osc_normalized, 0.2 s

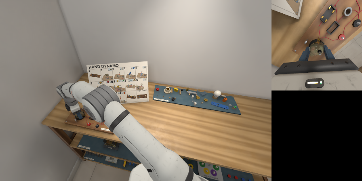R 370 639 47, -1 0 -100, -70 -71 0, 49. Base. Camera 3 169 730, 69 16 -71, 23 -97 0

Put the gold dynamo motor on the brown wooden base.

[0.001, -0.001, -0.016, 0.000, 0.000, 0.000, 0.29, 0.000, 0.000, 0.000]
